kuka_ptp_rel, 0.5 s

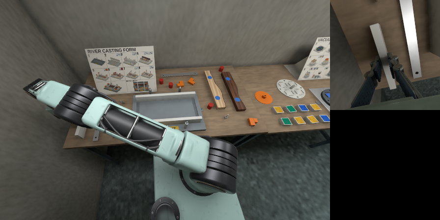R joints -66 71 -14 45 14 66 55, 361 595 897, 0 -1 -100, 0 -100 1, 18. Torso joints 431. Base. Head -5 58. Camera -11 129 1552, 53 -5 -85, -9 -100 0

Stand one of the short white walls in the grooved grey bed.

PTP_REL {A1 -0.06, A2 -0.95, A3 -0.04, A4 0.43, A5 -0.11, A6 0.50, A7 0.00}
GRIP(0.5)
